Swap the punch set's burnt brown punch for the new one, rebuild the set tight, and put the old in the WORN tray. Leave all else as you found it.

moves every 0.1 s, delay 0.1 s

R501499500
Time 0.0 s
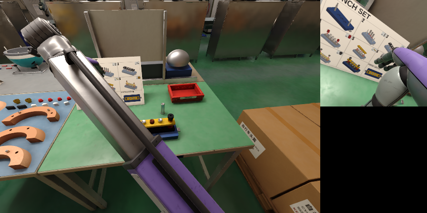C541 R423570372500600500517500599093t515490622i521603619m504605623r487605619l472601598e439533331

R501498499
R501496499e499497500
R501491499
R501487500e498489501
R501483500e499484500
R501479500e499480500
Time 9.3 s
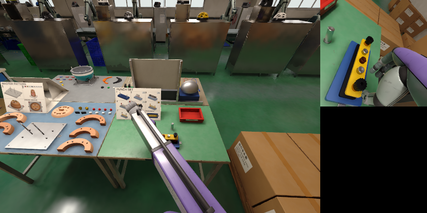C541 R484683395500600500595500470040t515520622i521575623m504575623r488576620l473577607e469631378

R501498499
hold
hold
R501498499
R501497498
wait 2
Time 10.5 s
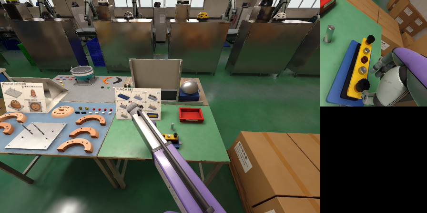C541 R485687396500600500595500468040t515520622i521575623m504575623r488576620l473577607e470634379

R502518500500505500500t500506500i500494500m500495500r500494500l500494500
R501512499500504501500t500509500i500491500m500492500r500491500l500491500
Rt500511500i500494500m500490500r500494500l500492500
Rt500504500i500494500m500495500r500494500l500494500
Rt500500499i500497500m500501500r500495500l500496500
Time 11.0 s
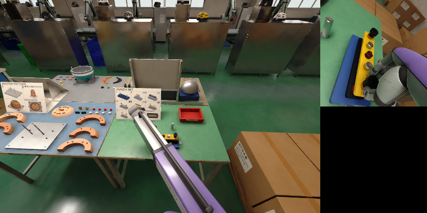C541 R485694396500600500593500462024t515528622i521567623m504567623r488567620l473568607e470641381

Rt501511496i500493499m500497499r500495500l500496500
Rt502523491i499488497m500494497
Rt502522492
Rm500492498r500499500
R501499498t503523492i499487497m501491498r500498500l500499500
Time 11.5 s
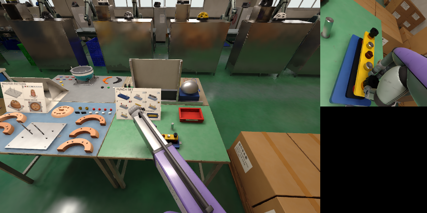C541 R485694396500600500593500462021t515530621i521564623m504567622r488562620l473563607e470641381

Rt503525490i499485496m501491497
Rt503528488i499484495m501490496
hold
hold
R501499498500497500500
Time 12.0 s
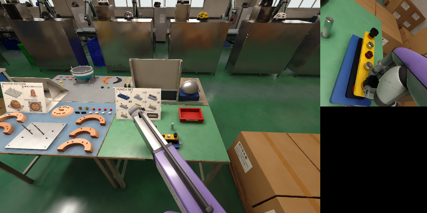C541 R485694396500600500593500462020t516530621i521564623m504566623r488560620l472562607e470641381

R501499498500494500500
R501499498500491500500
R501499498500490500500
R501499498500488500500
R501499498501485500500
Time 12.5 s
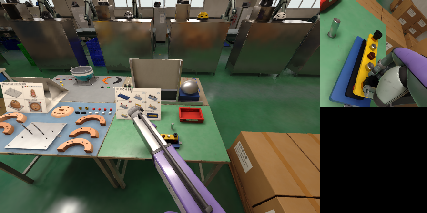C541 R485694396500600500596500473020t517530621i521564623m504566622r488560620l472562607e470641379

R501499498501482500500
R501499498500480500500t499526489i500484496
R501499498500477500500
R501499498500475500500
R501499498500473500500
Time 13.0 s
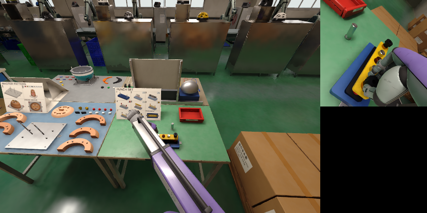C541 R485694396500600500600500505019t518531621i522563623m504565622r488560620l472562607e470641371

R501499498500472499500t497527488
R501499498501473500500
R501499498501477500500
R502499498500486500500
R502499498500493500500
